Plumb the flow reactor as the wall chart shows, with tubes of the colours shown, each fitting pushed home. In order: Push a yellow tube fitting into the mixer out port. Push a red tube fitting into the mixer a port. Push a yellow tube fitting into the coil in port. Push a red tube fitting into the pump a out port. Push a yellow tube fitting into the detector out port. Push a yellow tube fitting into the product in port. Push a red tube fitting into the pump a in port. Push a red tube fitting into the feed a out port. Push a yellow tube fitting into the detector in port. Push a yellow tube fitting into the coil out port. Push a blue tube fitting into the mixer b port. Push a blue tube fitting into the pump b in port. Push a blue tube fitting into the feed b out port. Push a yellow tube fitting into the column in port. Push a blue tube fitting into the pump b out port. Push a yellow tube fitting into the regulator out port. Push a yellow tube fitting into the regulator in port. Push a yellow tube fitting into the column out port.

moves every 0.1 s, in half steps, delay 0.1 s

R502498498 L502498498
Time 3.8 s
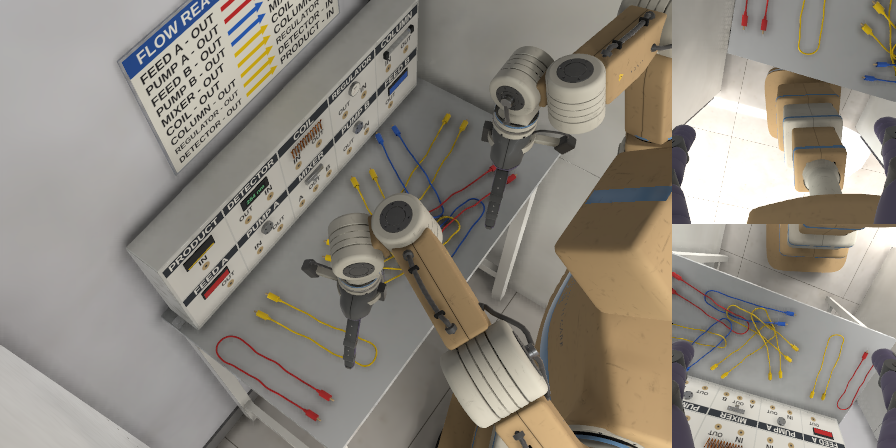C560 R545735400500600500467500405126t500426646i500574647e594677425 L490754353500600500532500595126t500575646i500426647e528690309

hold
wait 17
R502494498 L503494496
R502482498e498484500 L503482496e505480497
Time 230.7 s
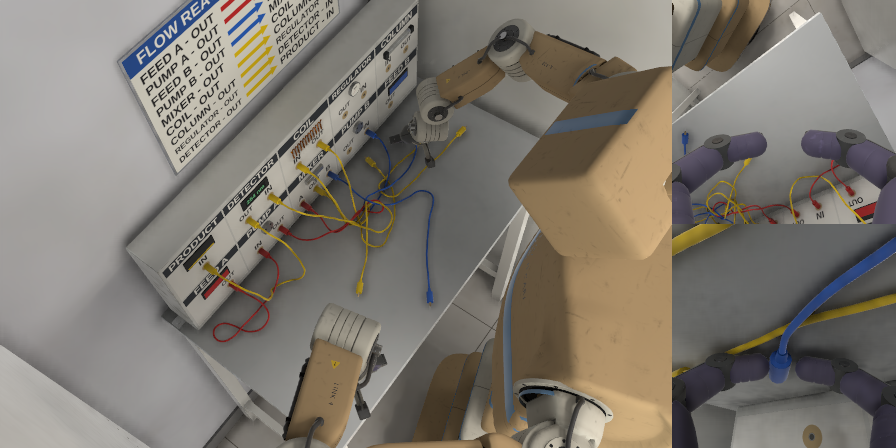C560 R517849510487584553403500475012t500485630i500514630e565750482 L481792341495599513406500467022t500520630i500481631e474707282

Rt500501500i500495500
Rt500504497i500491495
Rt500513491i500480486
Rt500520486i500471476
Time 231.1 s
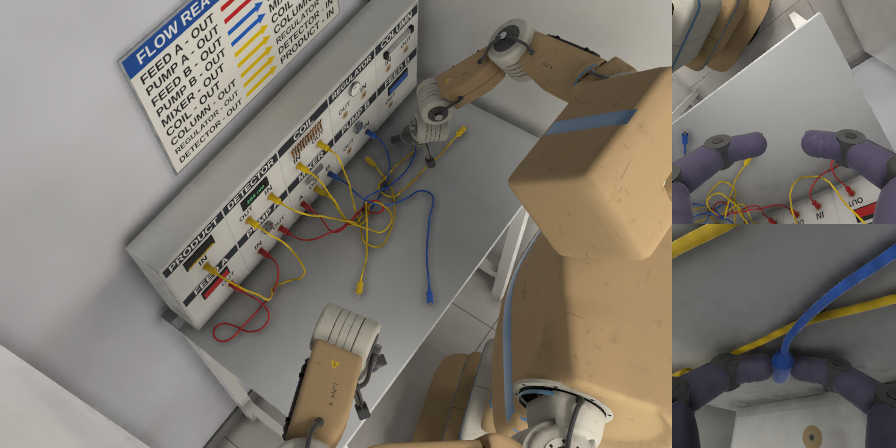C560 R516849510487584553403500475008t500486629i500511630e565750482 L481792341495599513406500467022t500520630i500481631e474707282

Rt500519488i500473480
Rt500520486i500471477
Rt500521485i500470476
hold
hold
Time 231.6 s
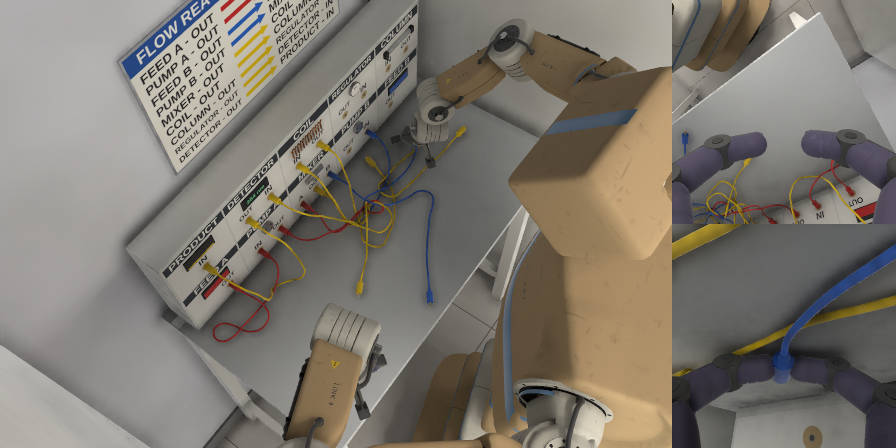C560 R517849510487584553403500475008t500487630i500511630e565750482 L481792341495599513406500467022t500520630i500481631e474707282

R505490495
R510482492500498502500
R514470489500484502500t500520486i500471477
R518464489500468500500t500517489i500475482
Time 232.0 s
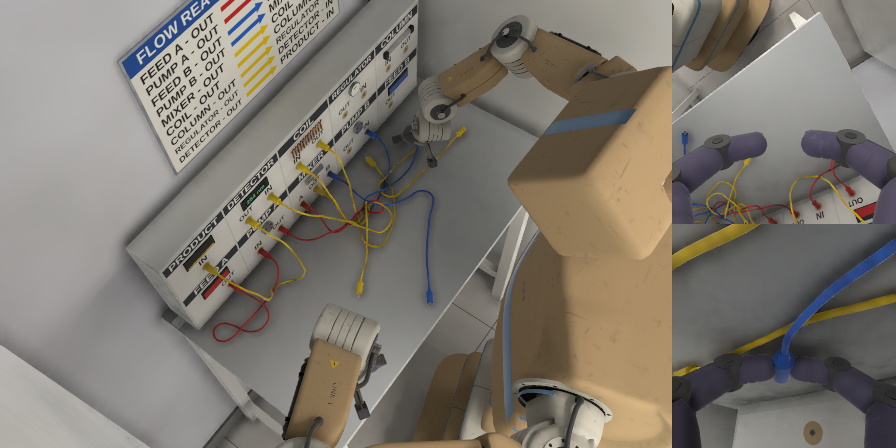C560 R518847509484584552404500471007t500487630i500511631e568747484 L481792341495599513406500467022t500520630i500481631e474707282

R509470504500454500500t500513492i500479487e547458532
R495484526500444500500t500512492i500480487
R483490544500438500500t500511493i500482489
R477490553502440502500t500514491i500479486
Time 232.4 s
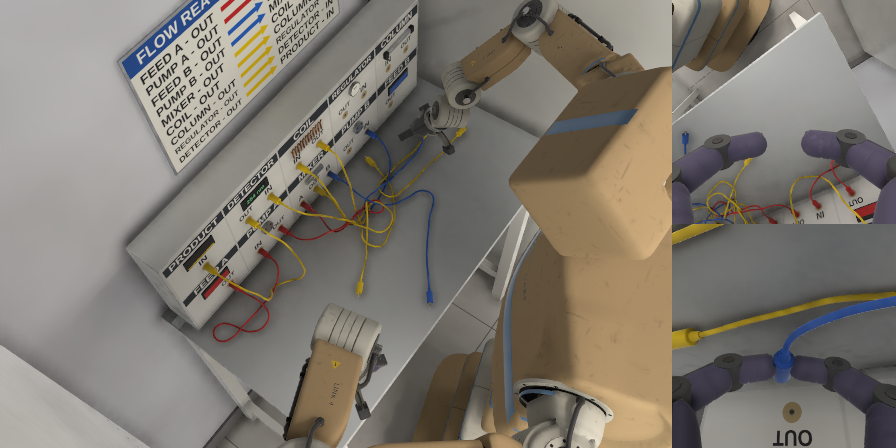C560 R518843512469584544418500443007t500487630i500511631e576741489 L481792341495599513406500467022t500520630i500481631e474707282

R478490551502452502500t500516489i500476483
R480492539500468502500t500517488i500474480
R488494522500482500500
Rt500514491i500479486
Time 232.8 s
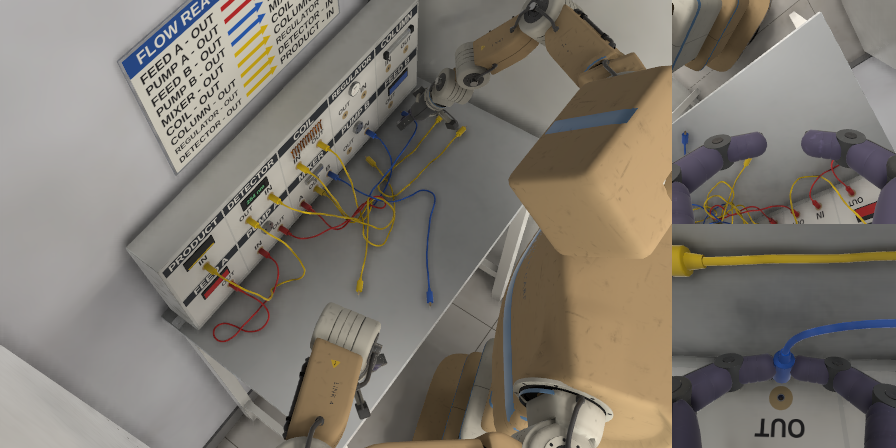C560 R513842521457584533438499421007t500487630i500511631e579740490 L481792341495599513406500467022t500520630i500481631e474707282

Rt500510494i500483490
hold
R500496500
R491490506498496500500
R483486513496492497500
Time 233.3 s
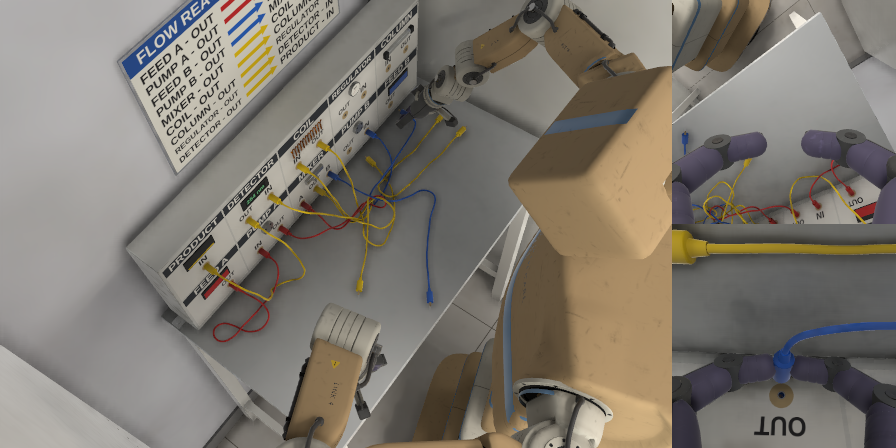C560 R512842521457584533439500420007t500487630i500511631e579740490 L481792341495599513406500467022t500520630i500481631e474707282

R481486513
R484492509500496498500
R486494508
R488494508500500500500
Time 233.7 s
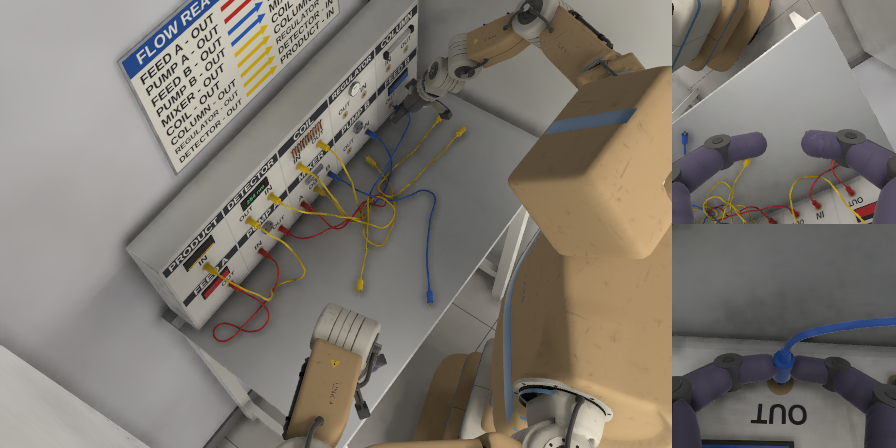C560 R508841524457585530443500418007t500487630i500511631e575740489 L481792341495599513406500467022t500520630i500481631e474707282

R493494505
Rt500512492i500480487
Rt500515490i500477484
Rt500516489i500475482
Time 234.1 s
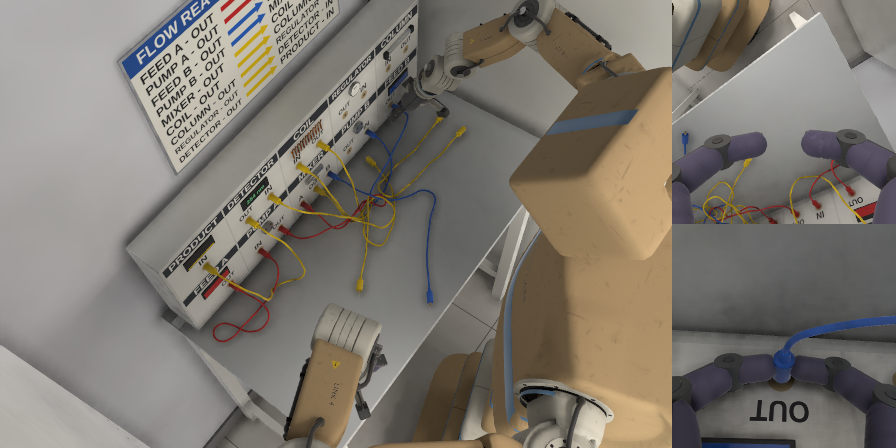C560 R507841525457585530443500418007t500487630i500511631e574740489 L481792341495599513406500467022t500520630i500481631e474707282

Rt500519486i500471477
R493494505t500521484i500469474
R491494506
R488492508
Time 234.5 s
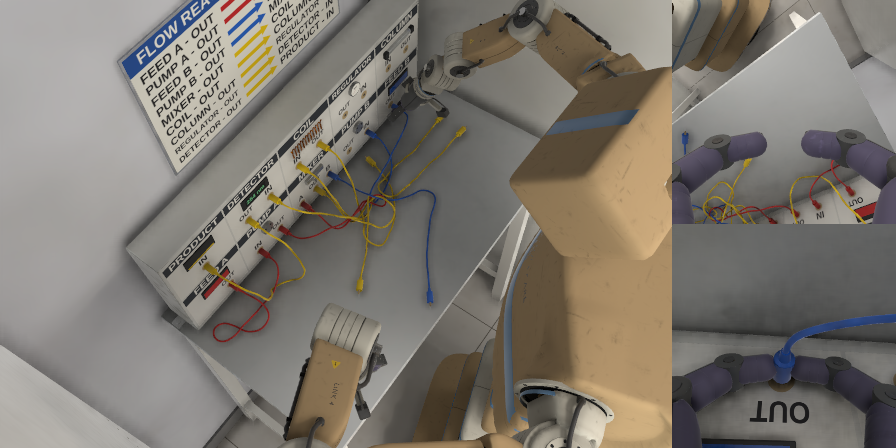C560 R507841525457585529443500418007t500487630i500511631e574741488 L481792341495599513406500467022t500520630i500481631e474707282

R488492510
R486492511
R484490511
R481490513
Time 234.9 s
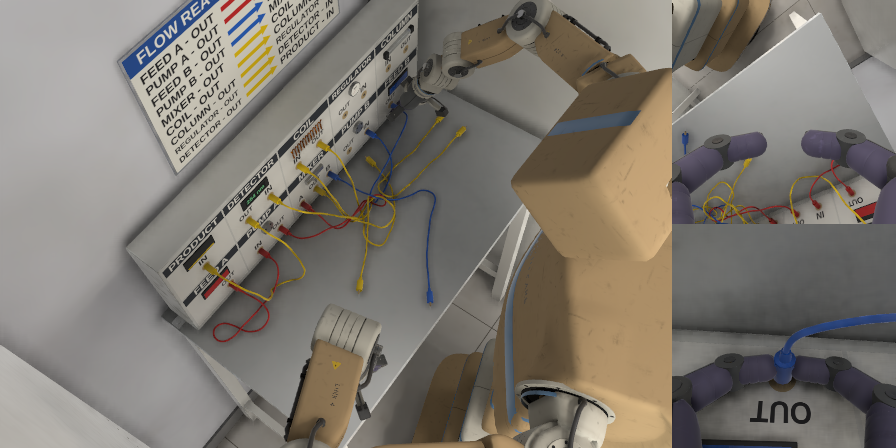C560 R507841526457586529443500418007t500488630i500512631e573741488 L481792340495599513406500467022t500520630i500481631e474707282

R484490511
hold
hold
R488490508
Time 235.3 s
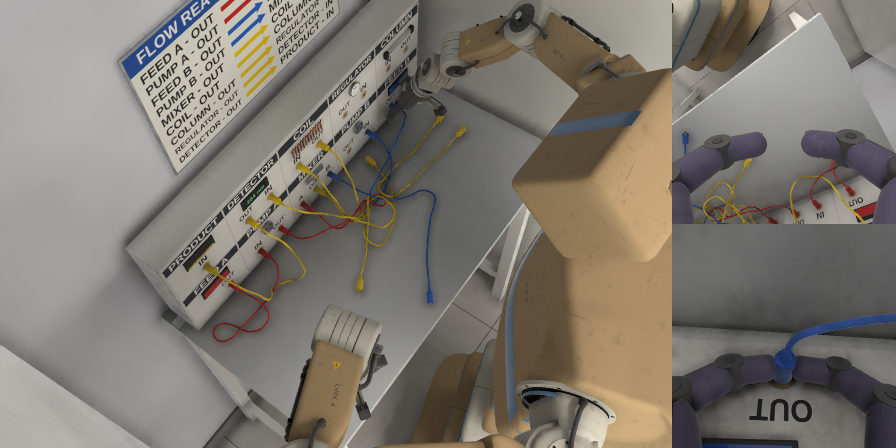C560 R506841526458586529443500418007t500488630i500512631e572741488 L481792340495599513406500467022t500520630i500481631e474707282

R493492505
hold
hold
hold
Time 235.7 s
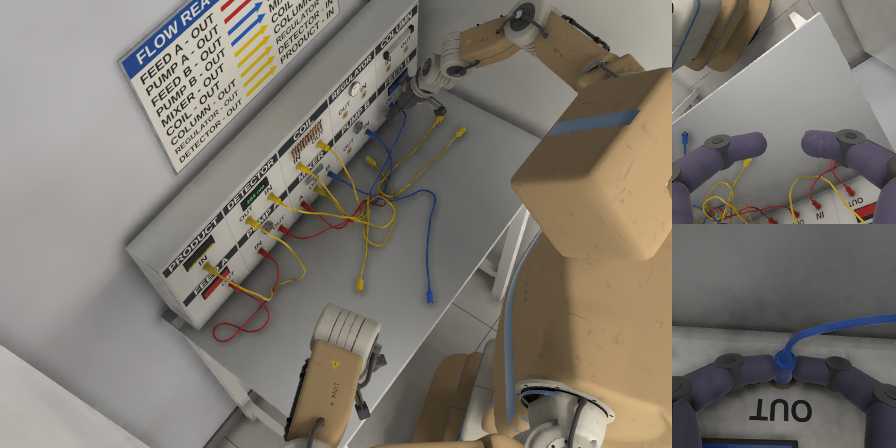C560 R506841526457586529443500418007t500488630i500512631e572741488 L481792341495599513406500467022t500520630i500481631e474707282

R498492502t500511493i500482489
R503490496t500500499i500499500
R505484495t500498500i500502500
R510476490t500496500i500504500
R516468481t500493500i500507500e518472512
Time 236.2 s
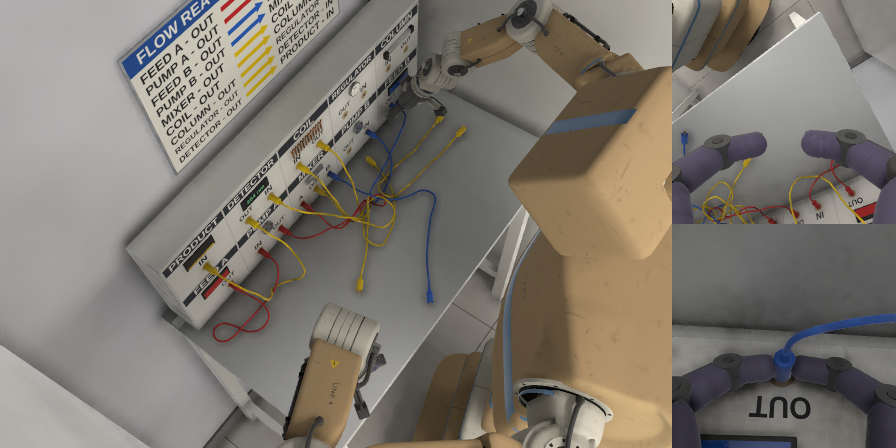C560 R506840526457585530443500418010t500486630i500513631e575739489 L481792341495599513406500466022t500520630i500481631e474707282

R519462467500502500500t500495500i500506500
R515462442498508498500
R508468420497514495500
R499478402497518495500
